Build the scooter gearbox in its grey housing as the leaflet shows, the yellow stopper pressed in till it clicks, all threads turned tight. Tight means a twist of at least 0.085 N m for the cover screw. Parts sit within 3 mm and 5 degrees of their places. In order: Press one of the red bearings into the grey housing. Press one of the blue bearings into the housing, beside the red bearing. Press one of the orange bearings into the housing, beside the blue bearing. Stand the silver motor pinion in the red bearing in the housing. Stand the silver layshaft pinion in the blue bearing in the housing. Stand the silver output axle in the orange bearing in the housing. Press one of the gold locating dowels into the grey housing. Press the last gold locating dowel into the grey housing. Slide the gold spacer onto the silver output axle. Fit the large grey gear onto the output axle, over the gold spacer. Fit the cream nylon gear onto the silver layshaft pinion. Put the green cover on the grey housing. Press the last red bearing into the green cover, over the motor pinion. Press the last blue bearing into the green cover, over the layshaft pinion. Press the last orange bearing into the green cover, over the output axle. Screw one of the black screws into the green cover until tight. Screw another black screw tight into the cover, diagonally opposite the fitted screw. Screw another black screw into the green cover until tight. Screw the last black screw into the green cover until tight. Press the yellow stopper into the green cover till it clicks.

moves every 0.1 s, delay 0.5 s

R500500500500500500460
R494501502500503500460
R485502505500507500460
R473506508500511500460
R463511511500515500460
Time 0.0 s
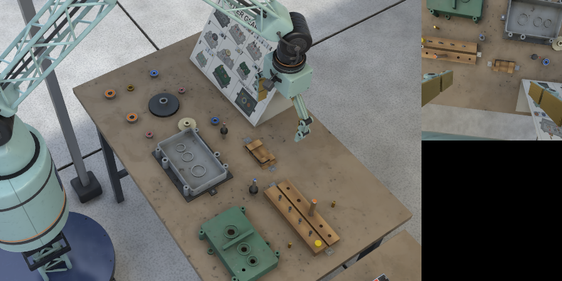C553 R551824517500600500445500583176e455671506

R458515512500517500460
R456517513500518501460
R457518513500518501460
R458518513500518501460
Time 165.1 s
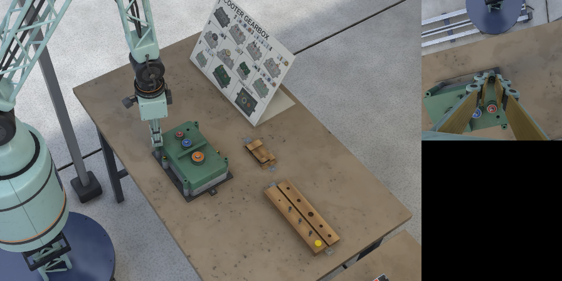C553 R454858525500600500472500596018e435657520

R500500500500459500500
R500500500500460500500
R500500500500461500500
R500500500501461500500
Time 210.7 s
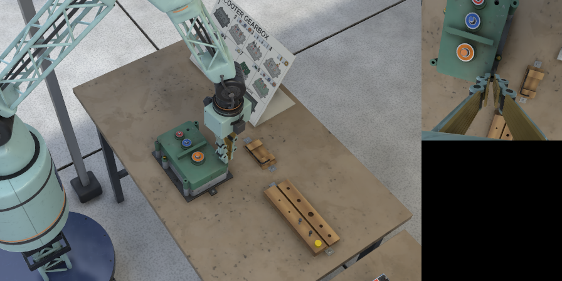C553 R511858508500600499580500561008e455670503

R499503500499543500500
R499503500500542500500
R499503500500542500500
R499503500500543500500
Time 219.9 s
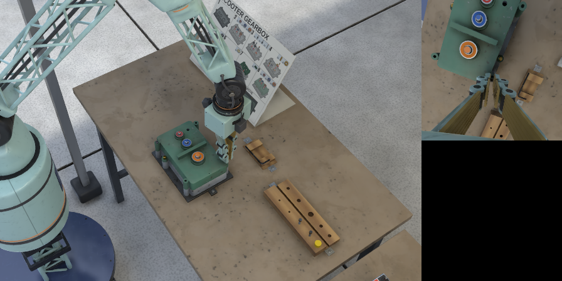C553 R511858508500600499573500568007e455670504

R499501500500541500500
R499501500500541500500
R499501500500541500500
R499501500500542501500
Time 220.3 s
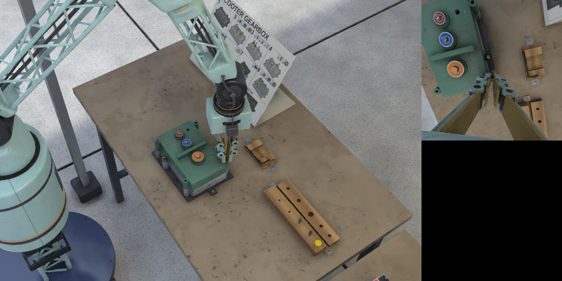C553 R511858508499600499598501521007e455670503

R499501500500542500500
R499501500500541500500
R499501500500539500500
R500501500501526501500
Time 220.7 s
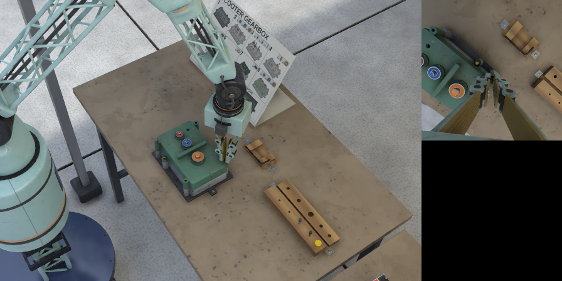C553 R511858508500600500592500460007e455670503

hold
hold
R499501500499500500510
hold
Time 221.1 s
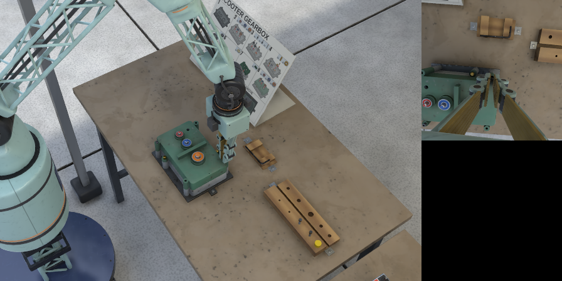C553 R511858508500600500551500414007e455670503

hold
hold
R501500501501498500500
R501500500501484500500
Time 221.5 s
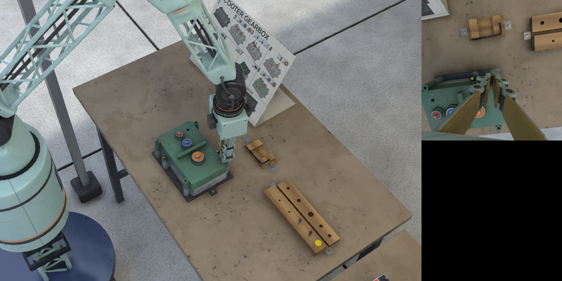C553 R511858508500600501530501405007e455670503

R500500500500468500500
R500500500500460500500
R500500500500458500500
R500500500500458500500
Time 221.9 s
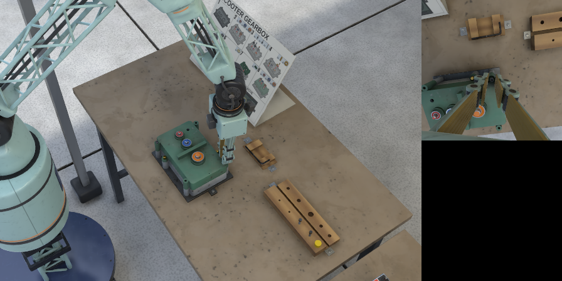C553 R510859508499600500530500405018e455670503

R500500500500459500500
R500500500500459500500
R500500500500459500500
R500500500500459500500
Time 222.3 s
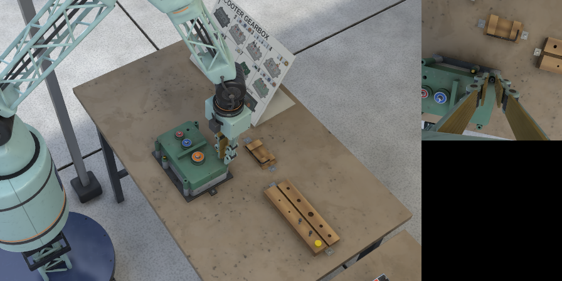C553 R510858509499600500564501423018e455670503

R500500500500458500500
R500500500500458500500
R500500500500459500500
R500500500500459500500
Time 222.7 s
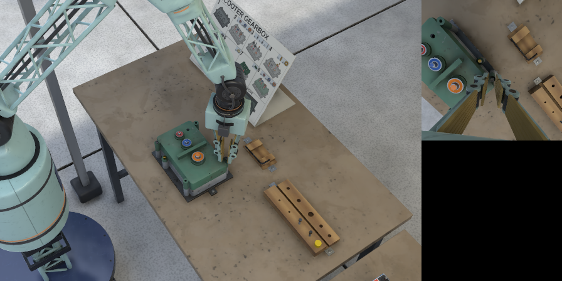C553 R511859508499600500598501482018e455670503

R500500500500459500500
R500500500500459500500
R500500500500458500500
R500500500500458500500
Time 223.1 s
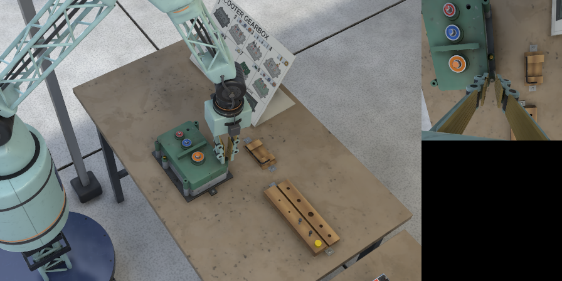C553 R511859508500600500593500536018e455670503

R500500500500459500500
R500500500500459500500
R500500500500460500500
R500500500500460500500
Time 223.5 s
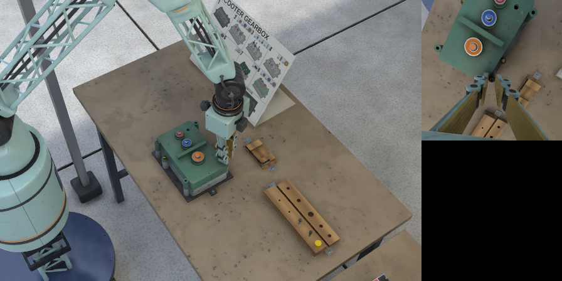C553 R511858508500600499549500587018e455670503

R500500500500460500500
R500500500500460500500
R500500500500461500500
R500500500500461500500
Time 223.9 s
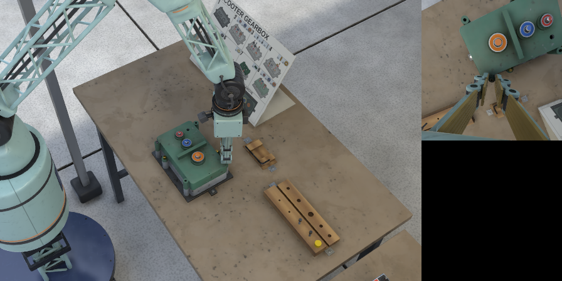C553 R511859508500600500489500599018e455670503

R500500500500460500500
R500500500500460500500
R500500500500460500500
R500500500500460500500
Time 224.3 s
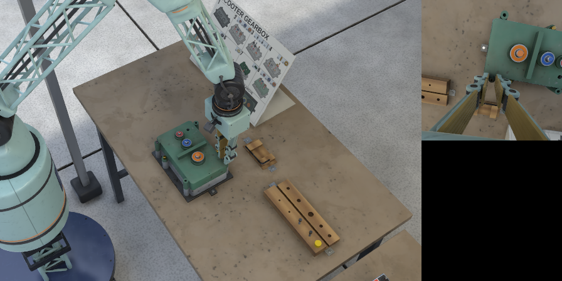C553 R511858508501600500435500576018e455670503

R500500500500461500500
R500500500500461500500
R500500500500460500500
R500500500500460500500
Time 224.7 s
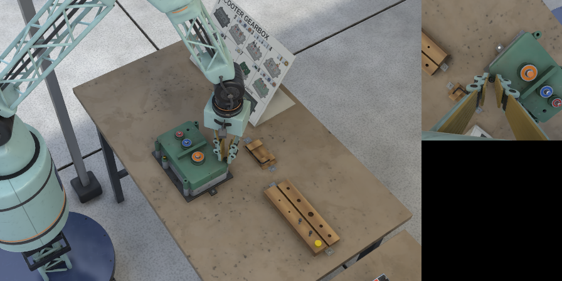C553 R511858509501600500404500527018e455670503

R500500500500460500500
R500500500500469500500
R500500500500485500500
hold
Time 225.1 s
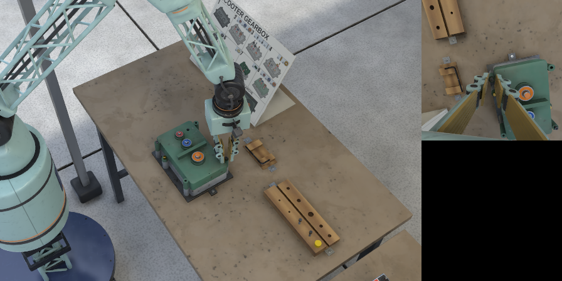C553 R511859509500600500405500468018e455670503

hold
R500500499500501500482
hold
R500500500
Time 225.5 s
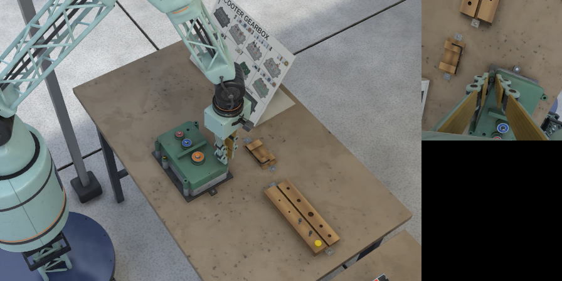C553 R511858509500600500432500426018e455670503

hold
hold
hold
R499500500500509500500
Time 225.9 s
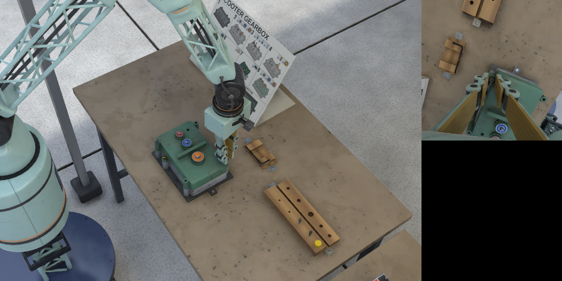C553 R511859508500600500433500426016e455670503

R499500500500524500500
R499500500500536500500
R499500500500540500500
R500500500500540500500
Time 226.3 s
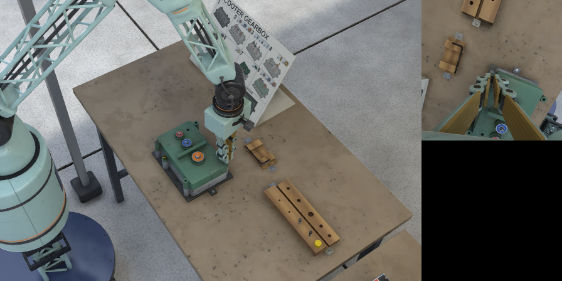C553 R511859508500600500432500426007e455670503

R500500500500540500500
R500500500501541500500
R500500500501540500500
R500500500500540500500
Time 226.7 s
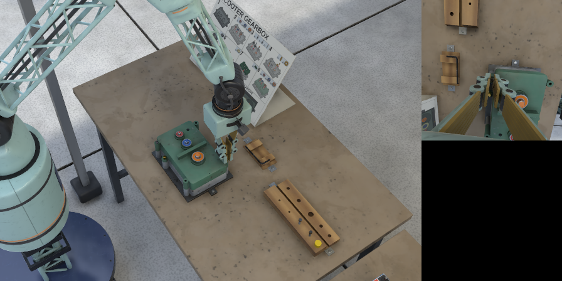C553 R511859508501600500410501457007e455670503

R500500500499539501500
R500500500500539500500
R500500500502540500500
R500501500501541500500
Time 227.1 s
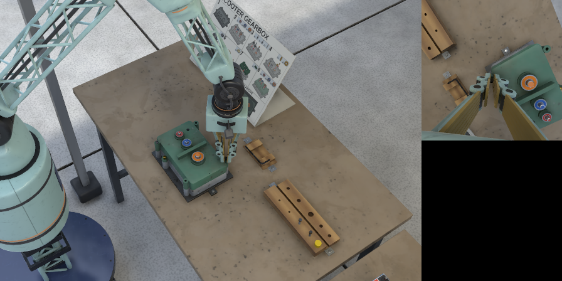C553 R511859508501600501401501516007e455670503

R500501500498540501500
R500501500499540500500
R499501500501540499500
R499501500501540500500
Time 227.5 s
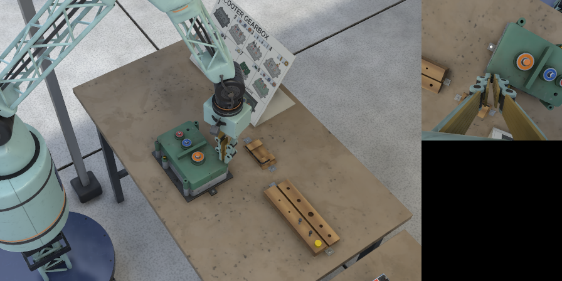C553 R511858508501600500426500568007e455670504

R500501500499541500500
R500501500500541500500
R500501500501541500500
R500501500501542500500
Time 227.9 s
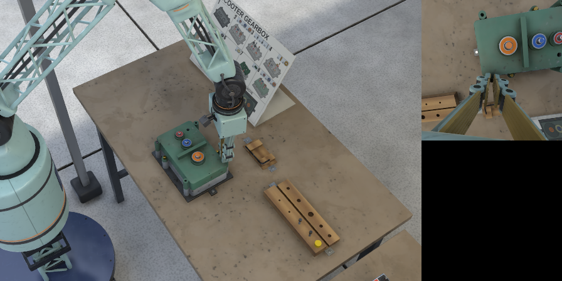C553 R511858508500600498471502596007e455670504

R500501500499542500500
R499501500500542500500
R499501500501541500500
R499501500501542500500
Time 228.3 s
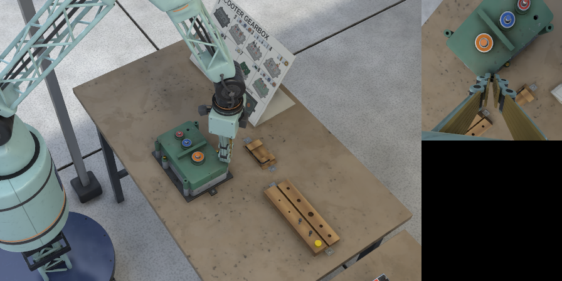C553 R511858508500600499537500593007e455670504

R499501500499542500500
R500501500499542501500
R499501500501542500500
R499501500501542500500
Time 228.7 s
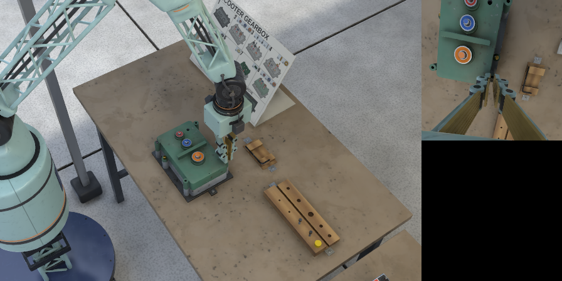C553 R511858509500600499580501560007e455670504

R499501500500542500500
R499501500500541501500
R499501500500541500500
R499501500500542500500
